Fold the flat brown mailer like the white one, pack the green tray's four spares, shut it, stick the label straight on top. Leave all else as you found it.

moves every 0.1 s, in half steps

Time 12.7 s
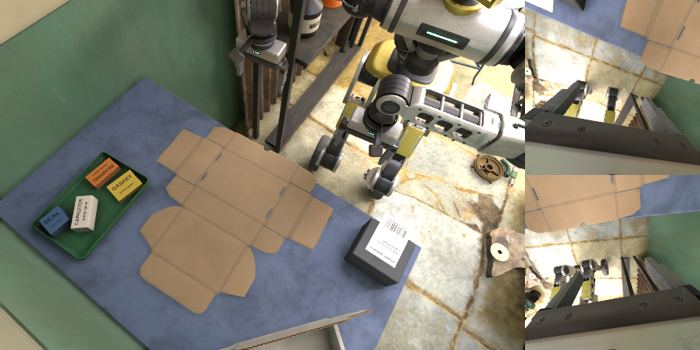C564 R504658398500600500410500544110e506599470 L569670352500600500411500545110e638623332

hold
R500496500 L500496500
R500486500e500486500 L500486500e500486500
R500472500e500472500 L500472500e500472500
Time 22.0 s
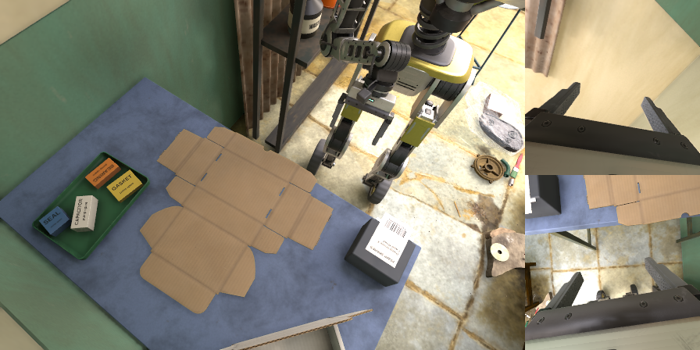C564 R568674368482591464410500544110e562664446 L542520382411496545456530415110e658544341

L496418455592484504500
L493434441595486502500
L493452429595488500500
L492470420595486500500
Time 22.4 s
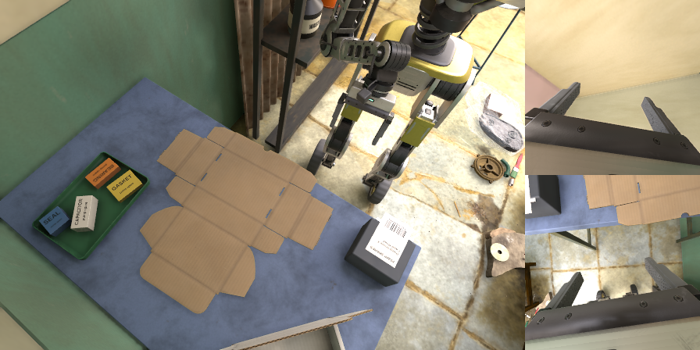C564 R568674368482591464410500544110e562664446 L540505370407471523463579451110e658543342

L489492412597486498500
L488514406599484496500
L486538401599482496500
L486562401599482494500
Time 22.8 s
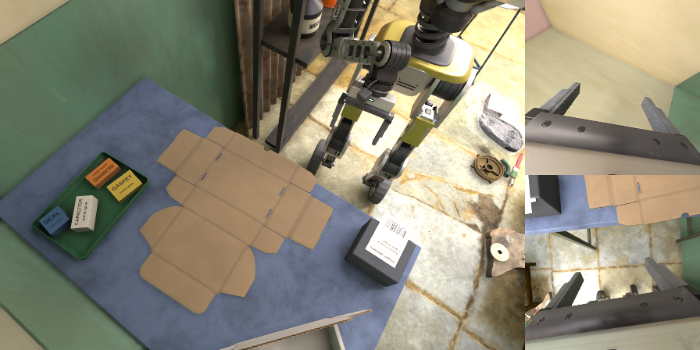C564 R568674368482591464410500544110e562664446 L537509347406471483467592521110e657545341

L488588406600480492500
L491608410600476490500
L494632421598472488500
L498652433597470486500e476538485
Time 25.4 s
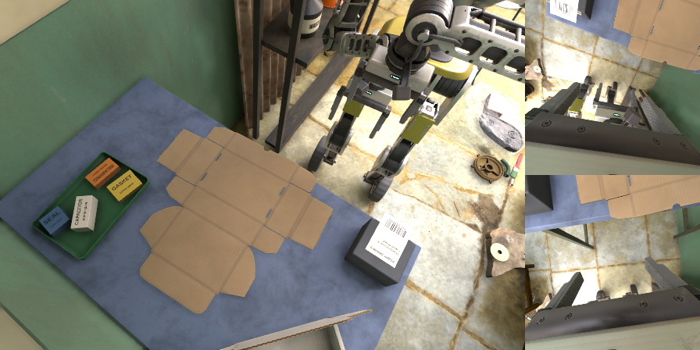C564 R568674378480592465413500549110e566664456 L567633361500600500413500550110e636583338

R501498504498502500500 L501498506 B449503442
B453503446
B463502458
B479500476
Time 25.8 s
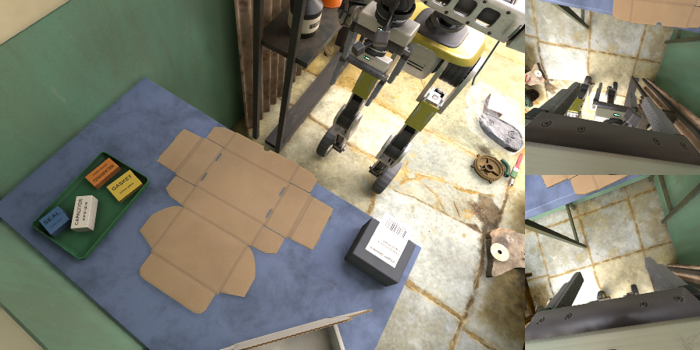C564 R570673405474591468422500563110e581664482 L567632390500600499422500563110e631583355

B497500491
R499502496 L497502494 B511500495
R499502496502498500500 B522500490
B531500482
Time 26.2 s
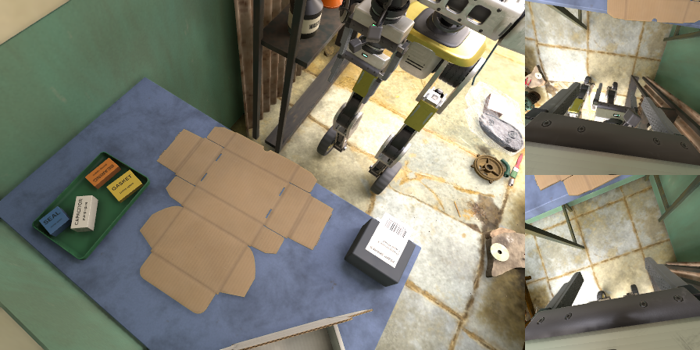C564 R567674405473591469424500565110e580664482 L564632389499600500424500565110e626583353

B539499475
B547498470
B554498466
B560498463
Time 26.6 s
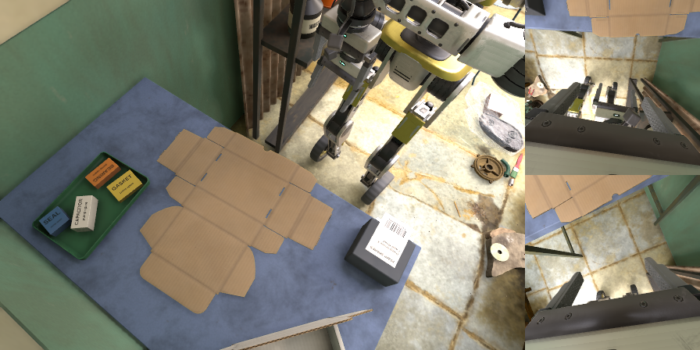C564 R553674398471591471429500570110e569664472 L548632383499600500429500570110e604583340

B564498460
B567498458
B568497457
L500500502 B568497457
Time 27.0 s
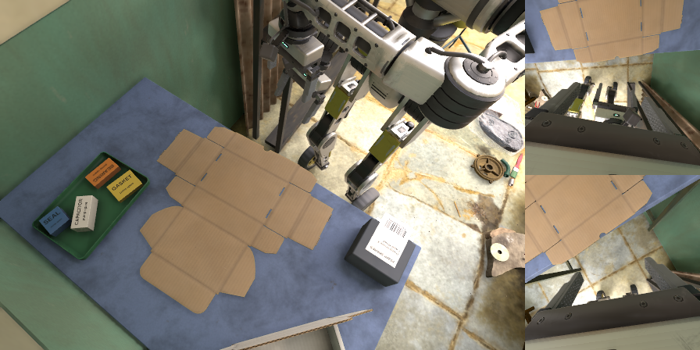C564 R523674388468591475439500579110e552664460 L516632373499600500439500580110e570583325

B566497459
B562498461
B556498465
B550498469
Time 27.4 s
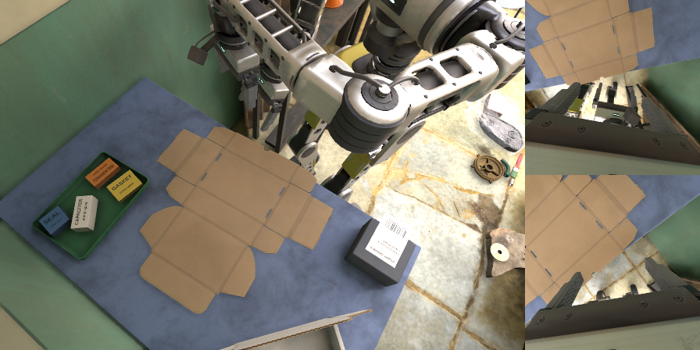C564 R497674383465591479449500586110e534664451 L488632369500600500449500586110e536583315

B542499474
B533500479
B523500485
L502500498 B514500491
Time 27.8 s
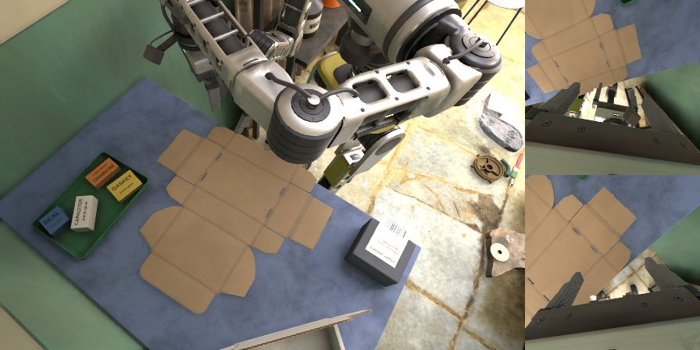C564 R482674381464592482454500589110e524664447 L473632368500600500455500589110e517583311

L502500500 B505500499
B500500510
B498500524
R500500498 L500500498 B499500537
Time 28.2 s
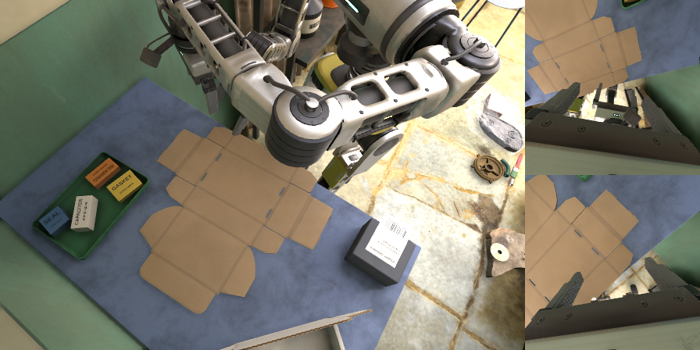C564 R482674380464591481453500588110e522664445 L473632366500600500454500589110e518583309

B500500549
L500500498 B500500559
B500500567
L502498498 B500500572
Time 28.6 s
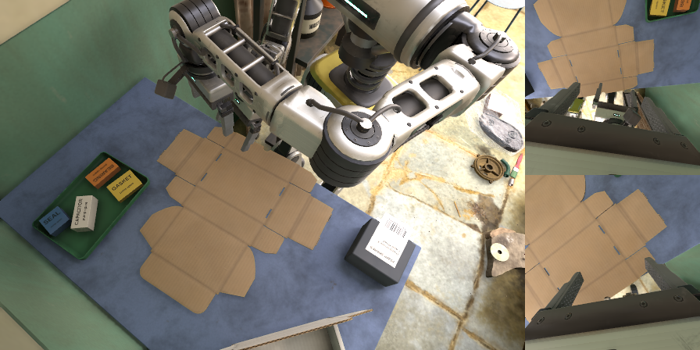C564 R487674364468591475438500578110e515664437 L481632349499600500438500579110e535583302

B499500575
R500500498 B499500575
B499500572
B499500566
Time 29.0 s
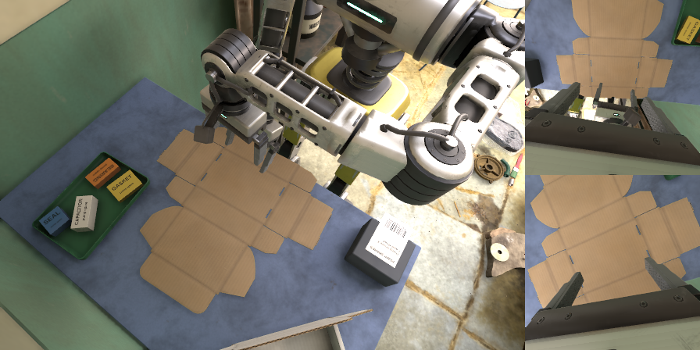C564 R496674349474591469424500565110e508664424 L493632333499600500424500565110e558583297

B499500559
R500500502 B500499549
B500499537
L498502502 B500500524
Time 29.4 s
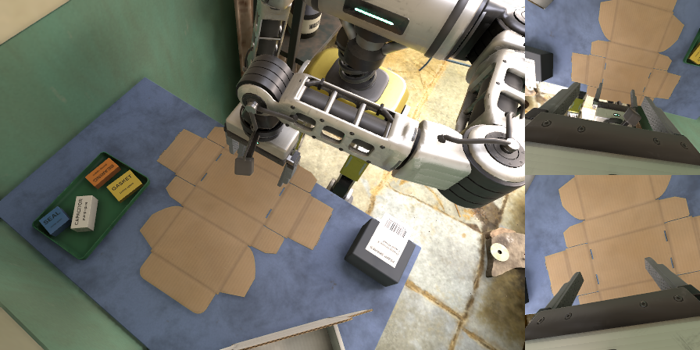C564 R506674337479591465413500550110e505664415 L505632321499600500414500551110e573583297

B500501511
R500500502 L498500502
R498500502
hold
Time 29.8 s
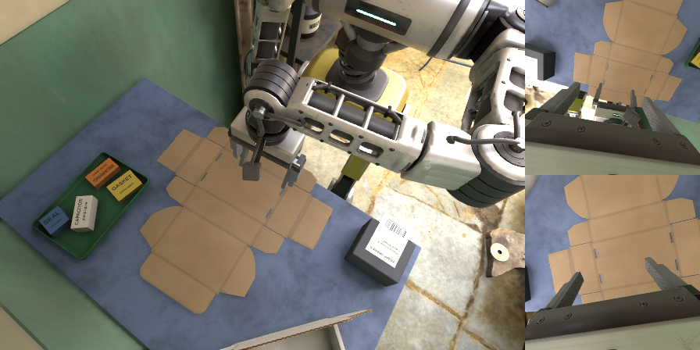C564 R507674336480591465413500548110e505664414 L507632320500600500413500549110e575583297

hold
hold
Re482498498
Re447490491
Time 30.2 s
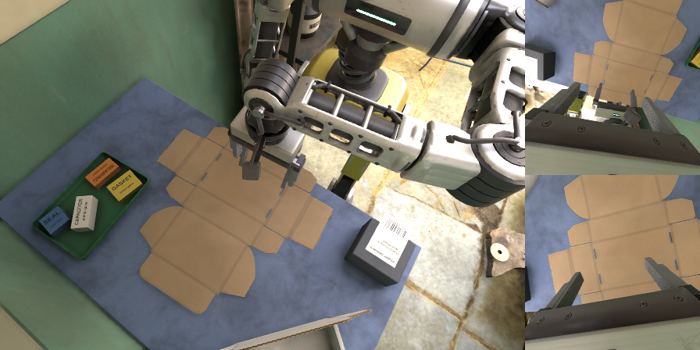C564 R507674336480591465413500548110e503664414 L507632320500600500413500549110e575583297

Re421482484
Re414476479
Re416470477
Re420464476
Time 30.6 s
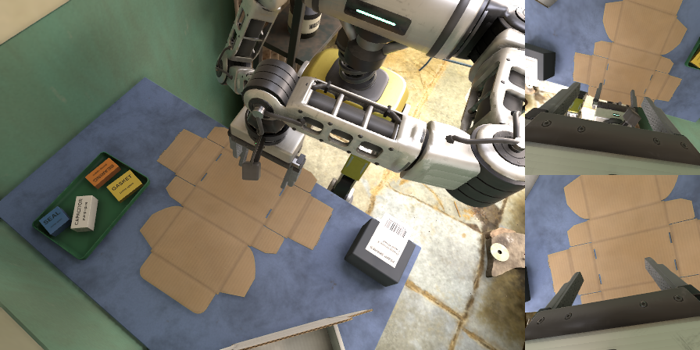C564 R507674336480591465413499549110e486659410 L507632320500600500413500549110e575583297

Re425460472
Re429456471
Re437452470
Re458466479
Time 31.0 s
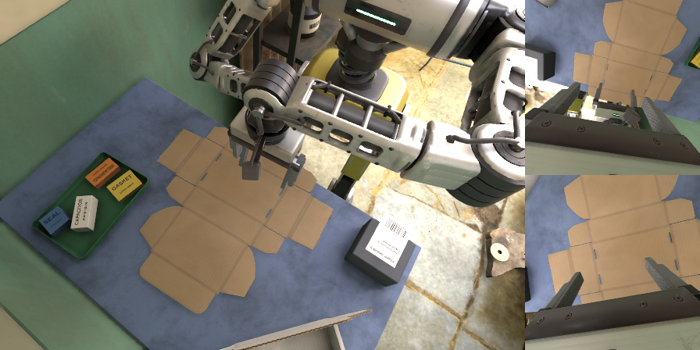C564 R507674336480591465413499549110e471650403 L507632320500600500413500549110e575583297

hold
hold
hold
hold
R491504511502500498500 L509514505
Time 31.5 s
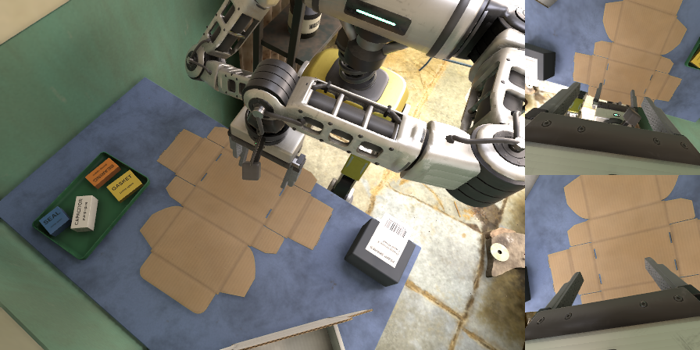C564 R507674336480591465413500548110e469648402 L507632320500600500413500549110e575583297

R479510526504500497460 L521532511500500500460
R462516544508500497460 L534554518500500498460
R451522556513500496460 L543568524500500498460
R441526565515500494460 L549578526500500500460
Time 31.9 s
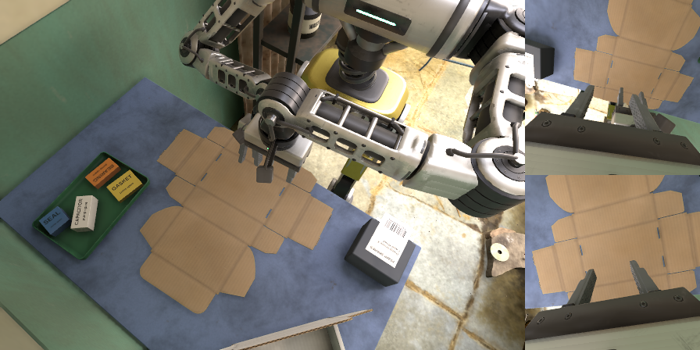C564 R500677345483594470413499548061e463645413 L513643324500600500413501549064e579589294

R439526569515502494460 L553582529500500498460
R439526569515502494469 L553582529498500498466e525536491
R439526569515500494500 L553582529e525534493
R441526569515500492500 L553582529500500498500
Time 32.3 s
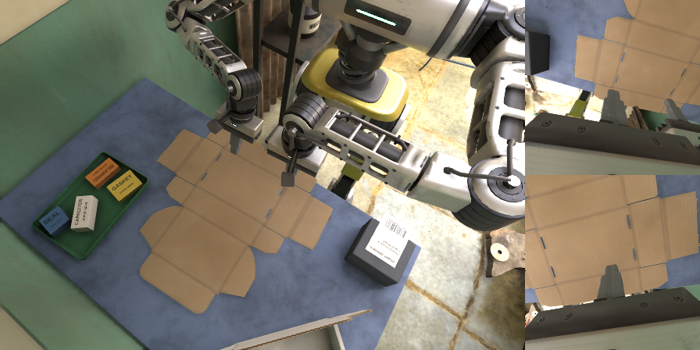C564 R487683360487597481413498549000e455633431 L525661330501600499413502549000e585597292

R441526569515502492500 L553582529
R439526569515502494500 L551580529
R439526569515500494500 L551580529498500498500
R441526569515500494500 L551582529
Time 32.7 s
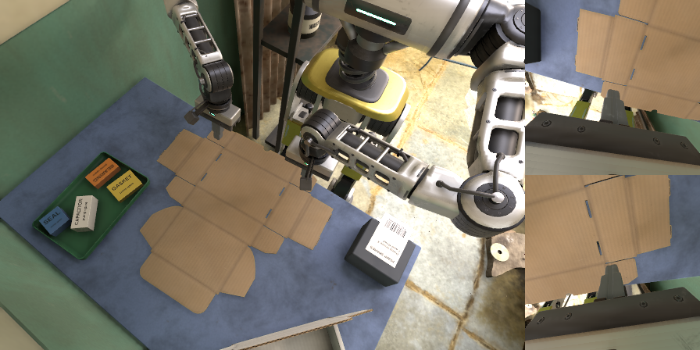C564 R475688373492599491413498549000e450616443 L535676335502600499413502549000e590607293

R443526565515500494500 L549580526
R457532551513500496500 L540572521e513536508
R473540535508502497500 L525562513
R488542517 L511552505500502498500
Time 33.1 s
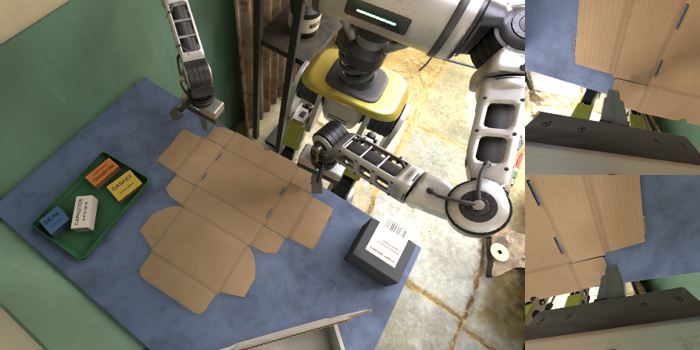C564 R465694385496600500413497549000e448607447 L544692340503600498413503549000e593616294

R499534504502500498500 L506540503
R502520500 L502522500500500500500
hold
hold
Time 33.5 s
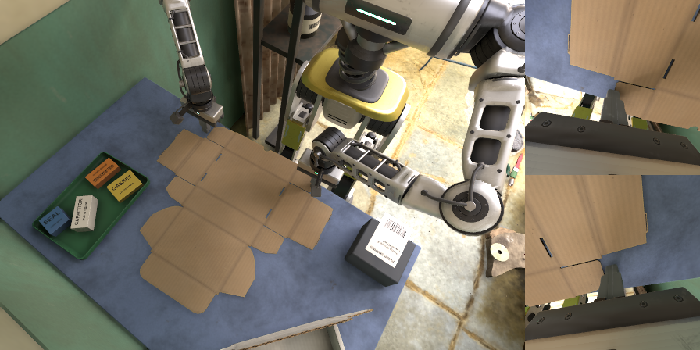C564 R464700387497600502413497550000e449610447 L545699341503600498413503550000e593619296

R504504499 L500508500
R506504497 L500510500
R511502493
R517502490
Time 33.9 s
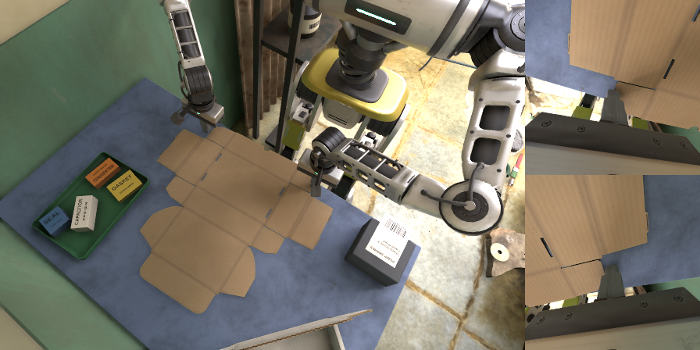C564 R465700386496600502413496550000e449611446 L545699341503600498413504550000e593619296

R517492490 L500512502
R513480494
R513464492
R522454487
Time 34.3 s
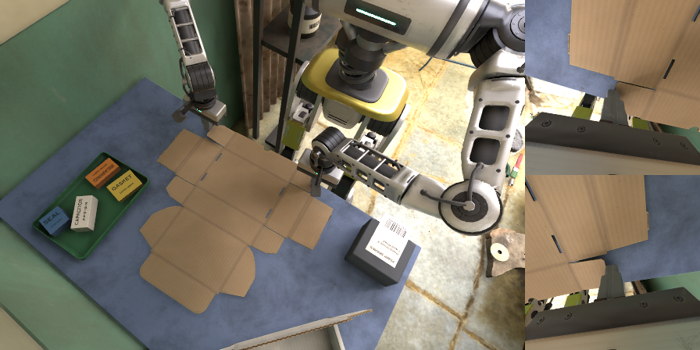C564 R467694385496600503413495550000e449610446 L545699341503600498413504550000e593619296

R533454482
R541460475
R552472470
R561486465e505550472
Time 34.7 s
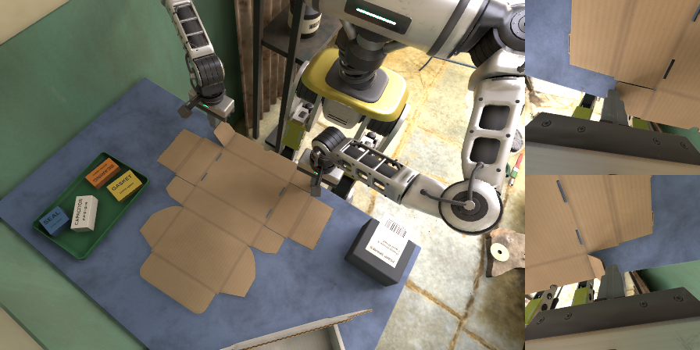C564 R475686381496600502413496549000e449612444 L545699341503600498413504549000e593619296

R569508462
R557518465
R548532472
R535538478 L500510500
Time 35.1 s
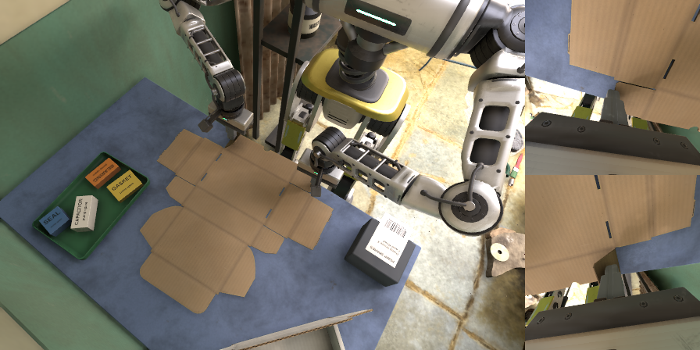C564 R486691374497600502413497549000e452627437 L545699341503600498413504549000e593619296

R522538487 L500502500
R511536493 L502494500
R504530499 L513492494
R502522500 L522496489
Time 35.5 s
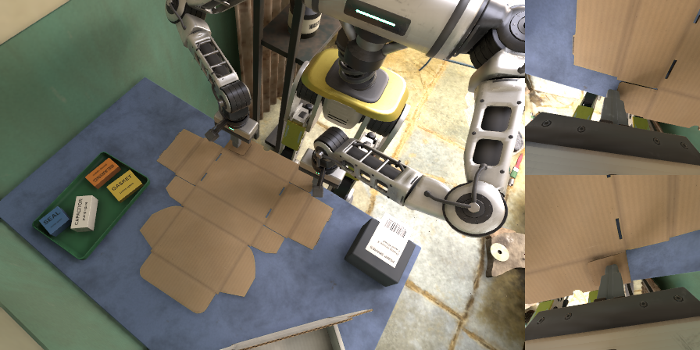C564 R488698373497600502413497550000e455633434 L547698340503600498413504549000e594618295

R500514500 L515508492
L500514498
L490510503
L487502506
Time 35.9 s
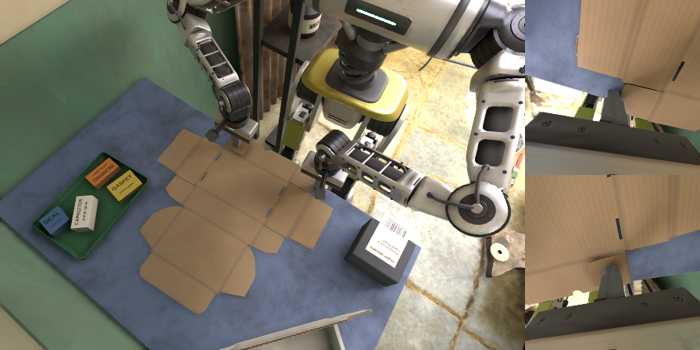C564 R488698373497600502413496550000e456633434 L547699340504600498413504549000e596619295

L485492506
L487480504
L485464506e489478495
L479454509e480474496
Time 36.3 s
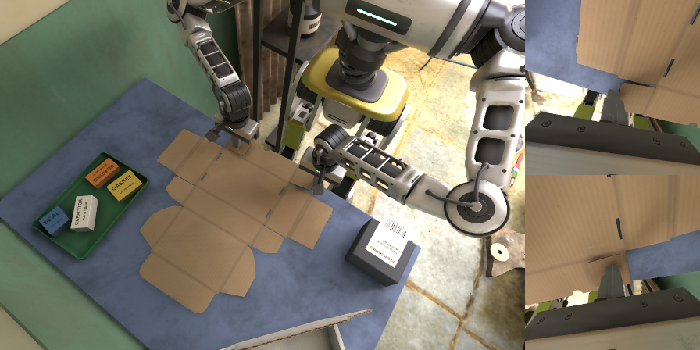C564 R488698373497600502413496550000e456633434 L546694341504600498413505549000e593617295

L468454516
L459460521
L448470528
L439484533
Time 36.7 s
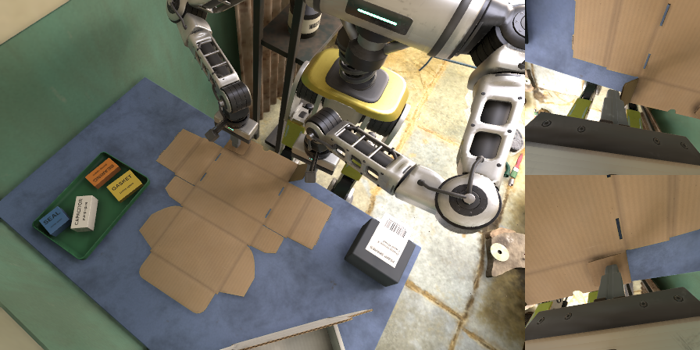C564 R488698373496600502413496550000e456633434 L540686344505600497413506549000e587614295

L431508536
L442520531
L452530526
L463538522e468518528
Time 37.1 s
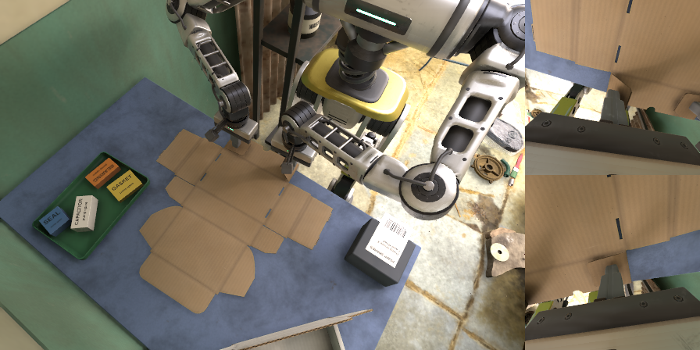C564 R488698373497600502413496550000e456633434 L527691351504600498413504549000e576618302

L476540513
L487536506
L496522501
L498508500
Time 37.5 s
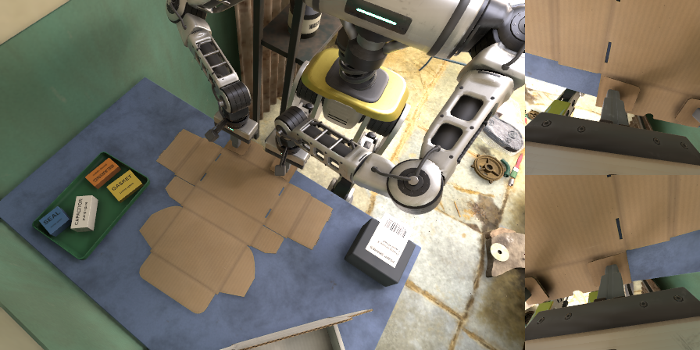C564 R488698373497600502413496550000e456633434 L524697353503600498413504549000e573621306

hold
hold
hold
R495490505 L505480495
R485468504 L508462485
